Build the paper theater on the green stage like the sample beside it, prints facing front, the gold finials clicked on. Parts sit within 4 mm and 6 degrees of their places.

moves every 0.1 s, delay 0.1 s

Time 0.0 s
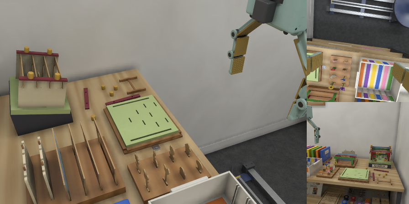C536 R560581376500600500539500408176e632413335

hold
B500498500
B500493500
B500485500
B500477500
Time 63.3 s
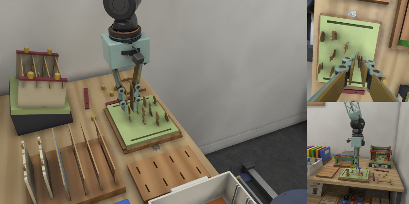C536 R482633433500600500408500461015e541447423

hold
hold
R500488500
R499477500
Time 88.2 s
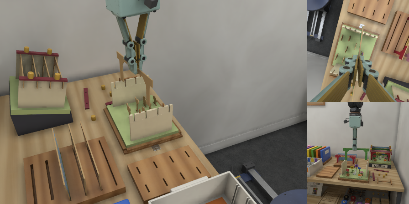C536 R488595432500600500416500446002e562420419

hold
R500505500
R500510500
R500515500
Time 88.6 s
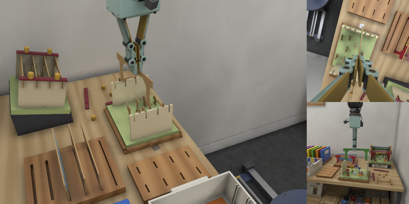C536 R488596432500600500416500446002e562420419

R500517500
R500518500
R499518500500502501500
R499519499500507501500
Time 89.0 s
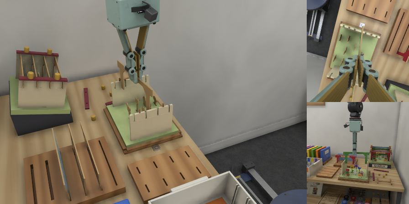C536 R488604432500600500415500447002e558425420

R499519499500511500500
R499517499500511500500
R500515500500507501500
R500511500500503501500
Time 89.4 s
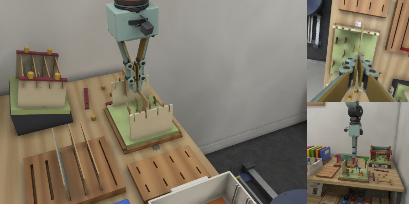C536 R487612432500600500409500460002e554430420

R500507500
hold
R500501500
hold
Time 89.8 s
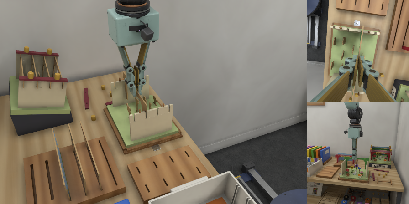C536 R487615432500600500408500461002e552432421

hold
R500501500
R500502500
R500504500
R500506500
R500506500
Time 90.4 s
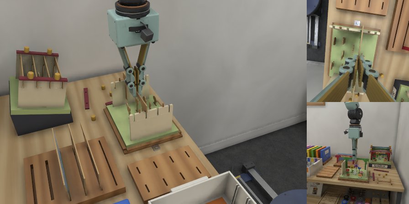C536 R487616432500600500408500461002e552432421

R500506500
R500505500
R500505500
R500505500
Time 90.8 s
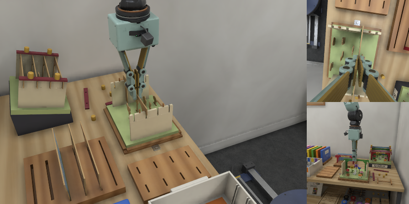C536 R487618432500600500408500461002e550434421

R500505500
R500506500
R500506500
R500505500500500500510
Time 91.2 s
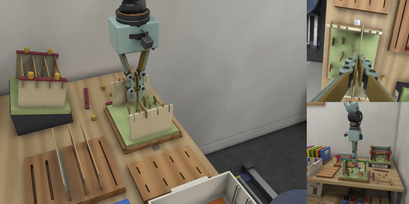C536 R487621432500600500408500461002e549436421

R500503499500500500508
hold
R500500500
hold
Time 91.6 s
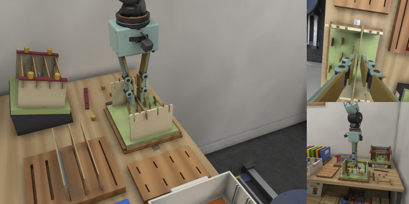C536 R487622431500600500408500461016e548437421

hold
hold
hold
hold
R500488500
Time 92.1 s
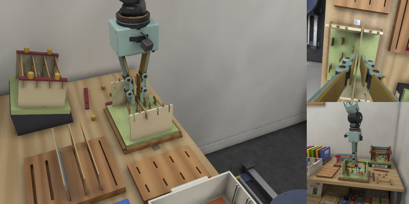C536 R487622431500600500408500461014e548437421

R499477499500500500509
R495474493
R488480485
R479488473
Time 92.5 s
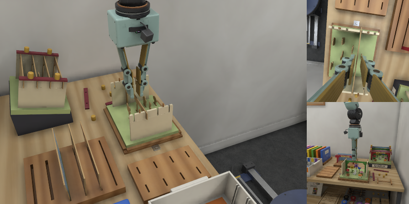C536 R487614430499600500408499461022e552432420

R472493464
R468499458
R466501457
R466502457
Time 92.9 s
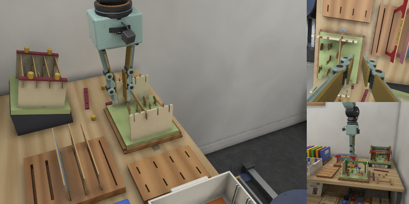C536 R475611416501600500408501461023e549434410

R465503456
R465504456
R465503456
R466505456
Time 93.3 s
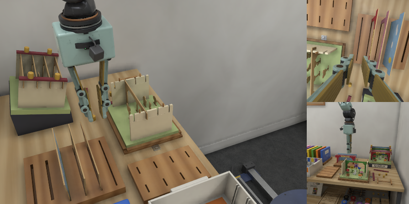C536 R460611397501600501408502461023e542443397

R467507457
R470510462
R475515469
R484521481
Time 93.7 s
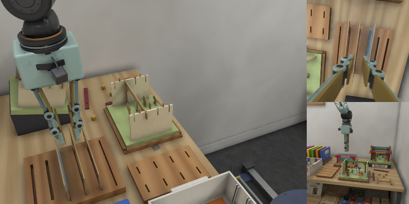C536 R446614378502600501408502461023e536455386

R492526491
R497525498
R500521500
R500512501
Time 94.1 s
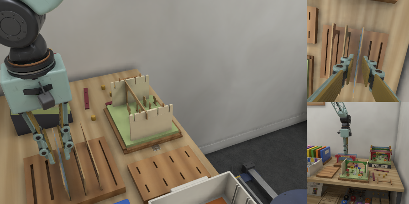C536 R442624372501600501408501461023e531464382

hold
R500499500
hold
R500500500500500500477
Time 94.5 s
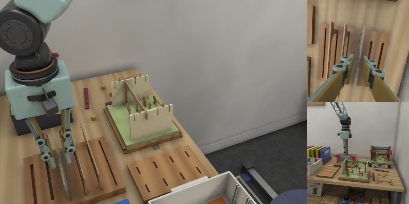C536 R442627373500600500408500461023e530465383

hold
hold
hold
hold
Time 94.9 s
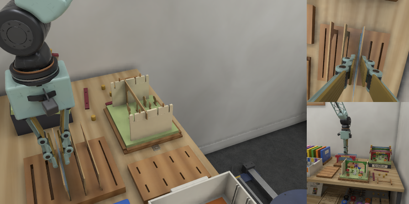C536 R442627373500600500408500461007e530465383

hold
R500499500
R500493500
R500485500
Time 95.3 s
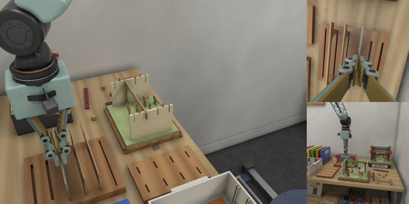C536 R442627373500600500408500461002e531465383

R500477500
R500473500
R501464501
R503456505500499499500
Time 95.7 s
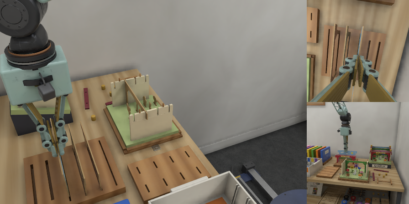C536 R442616373499600500408499461002e533459383

R510454514500497499500
R517459524500497499500
R523467533500497499500
R527476540500497499500
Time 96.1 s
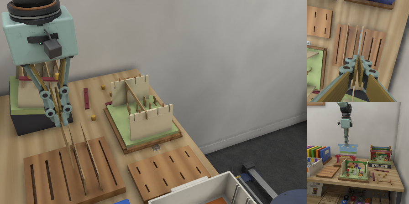C536 R447597380498600500410498457002e542445387

R529485543500497498500
R531489544500497498500
R531492545501497498500
R531493545501497498500
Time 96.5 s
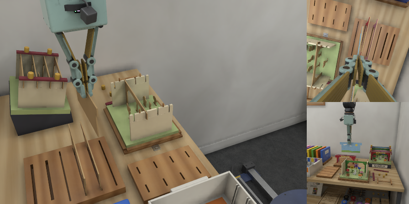C536 R460591399498600499412498453002e551431398

R531493545501496498500
R531495545501496498500
R529498542501497498500
R526502537501498498500
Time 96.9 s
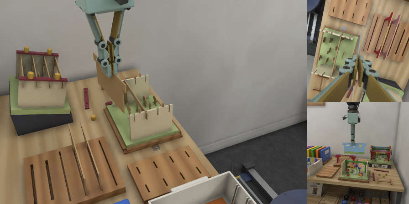C536 R473588418499600499414498448002e559423410

R518509527502498498500
R511515516
R505517507501499499500
R502514502
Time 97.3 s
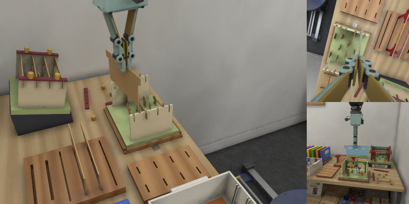C536 R480591428500600499416499446002e561421417

R500508500
hold
hold
hold
R500505501
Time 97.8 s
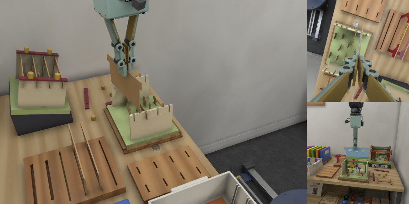C536 R481595428500600500416500446002e559423417

R500511501
R500515501
R500517500
R500518500501501501500
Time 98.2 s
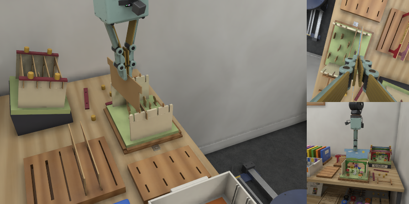C536 R481599429500600499416500446002e557425418

R499519500501503501500
R498518499500507500500
R496519498500511500500
R496517498500510501500
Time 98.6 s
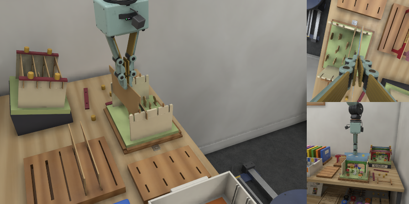C536 R480607429500600500413500451002e553430418

R497514498500507501500
R499511499
R500508500500501500500
hold
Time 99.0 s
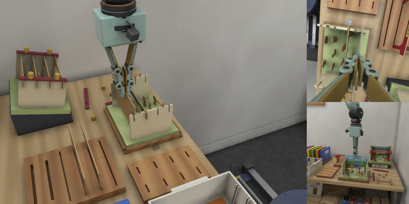C536 R479614428500600500408500461002e549435418

hold
hold
R500501499
R499503499
R499505499
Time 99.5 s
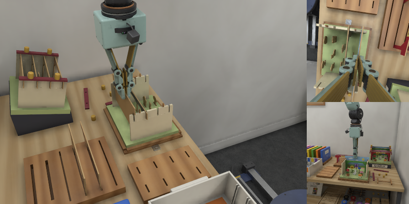C536 R479615428500600500408500461002e549436418

R500506500
R500506500
R500505500
R500505500
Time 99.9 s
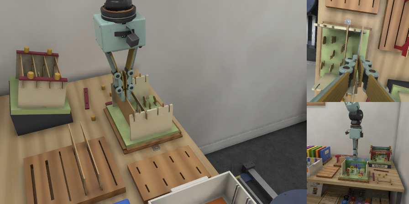C536 R479617428500600500408500461002e547437418

R501505500
R501506500
R500505500
R499505500
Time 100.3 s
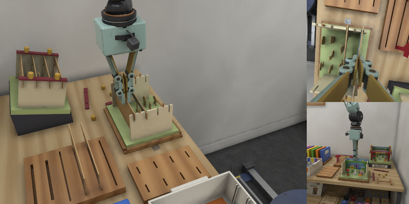C536 R479620428500600500408500461002e546439418

R500505500
R500505500500500500510
R500502500500500500508
hold
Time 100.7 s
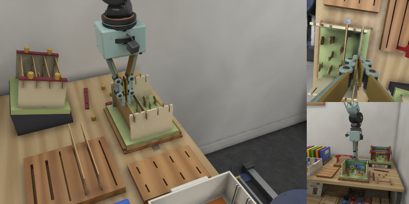C536 R479622428500600500408500461002e545440418

hold
hold
hold
hold
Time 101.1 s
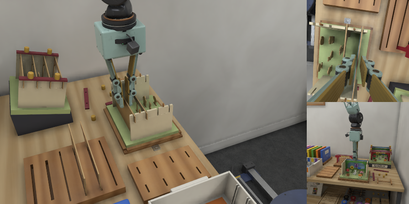C536 R479622428500600500408500461014e545440418

hold
R500489500
R499478499500500500509
R497474493
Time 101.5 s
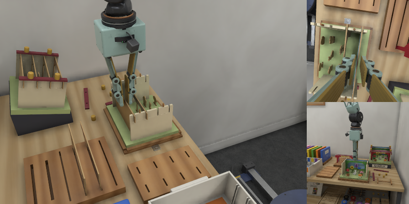C536 R479619428500600500408500461014e546439418

R492480485500500500500
R485488473
R480493463
R475498456
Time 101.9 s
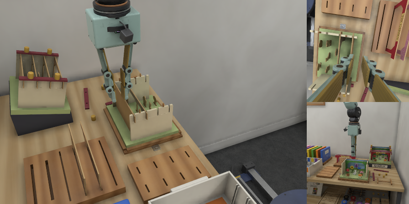C536 R474611419500600500408500461023e549435413

R474501454
R474503453
R474505453
R475506454
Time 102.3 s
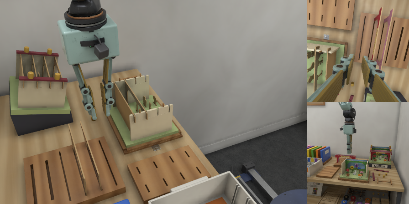C536 R463611399501600501408501461023e544440400

R476508455
R478511460
R482515468
R488521481
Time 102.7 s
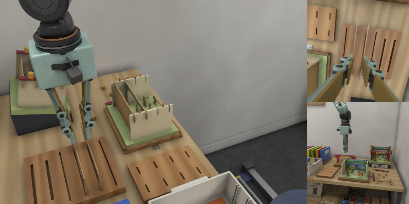C536 R454614382501600501408502461023e539449388

R495526492
R499525499
R500519500
R501510501
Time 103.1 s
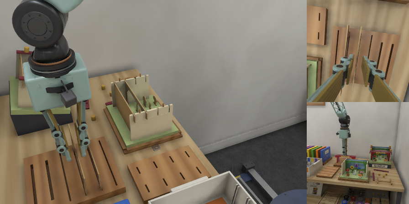C536 R451625376501600501408501461023e534458384

hold
hold
R500500500
R500501500500500500477
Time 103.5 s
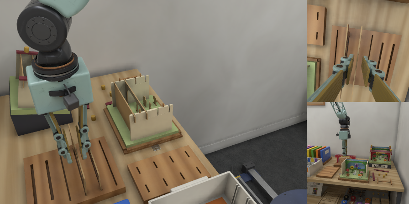C536 R451627376500600500408500461023e534459385

hold
hold
hold
hold
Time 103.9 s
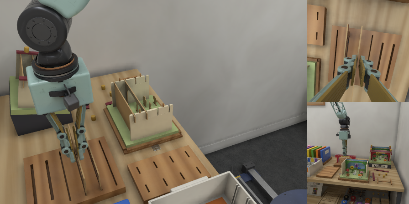C536 R451627376500600500408500461002e534459385

hold
R500498500
R500493500
R500486500
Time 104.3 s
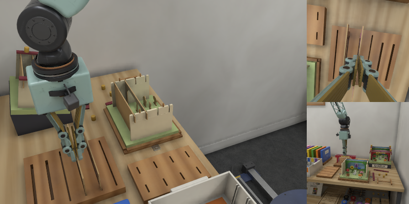C536 R451626376500600500408500461002e534458385

R500480500
R500474500
R501465501
R503459503500499499500
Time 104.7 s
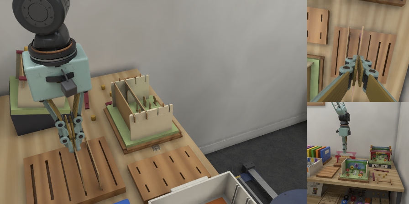C536 R451617377499600500408499461002e537453385

R508456511500498499500
R515459519500497499500
R523466529500497499500
R528474535500497499500
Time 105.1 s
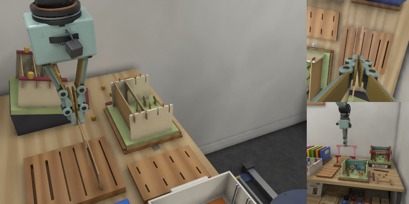C536 R456598383499600500409499458002e545439388

R530484539500497498500
R531489540500497498500
R532492541501497498500
R532493541501497498500
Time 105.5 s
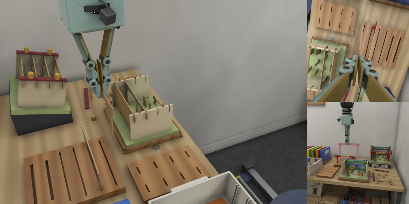C536 R469591400498600499411498454002e555426399

R532494541501498498500
R532494542501498498500
R533495542501497498500
R532496541501497498500
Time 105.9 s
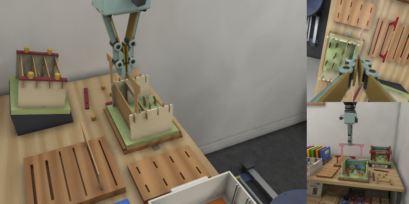C536 R483588418499600499413498450002e563418409

R530500538501497498500
R526504533
R518510523502498499500
R510515513
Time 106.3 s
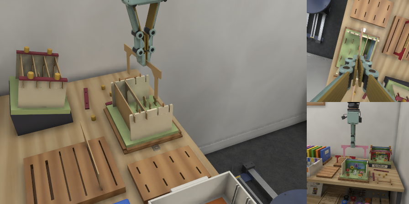C536 R495589433499600499415498447002e569413419

R504516506
R501514502
R500508500
R500502499500500500500
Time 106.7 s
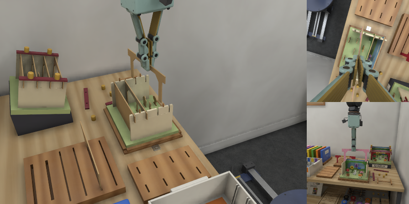C536 R497595436500600500416500446002e567416421

hold
hold
R500506500
R500511500
